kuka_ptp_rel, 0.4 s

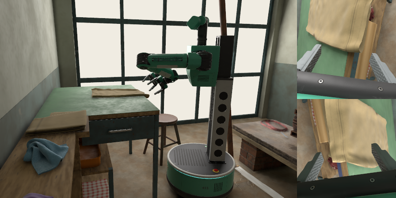R joints 64 73 -90 136 30 -28 -32, 487 -181 860, 58 60 -55, 55 21 81, 95. L joints 91 2 -117 131 -151 108 53, 431 -37 861, 84 -5 -55, -55 -20 -81, 95. Torso joints 555. Base. Camera 331 1747 1225, 7 -97 -25, -100 -8 1

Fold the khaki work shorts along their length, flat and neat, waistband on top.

R: PTP_REL {A1 -0.04, A2 -0.20, A3 0.07, A4 -0.08, A5 -0.04, A6 -0.11, A7 0.09}
L: PTP_REL {A1 0.74, A2 -0.35, A3 -0.62, A4 -0.40, A5 0.46, A6 -0.86, A7 0.68}
SET_torso({t1 -3.1})
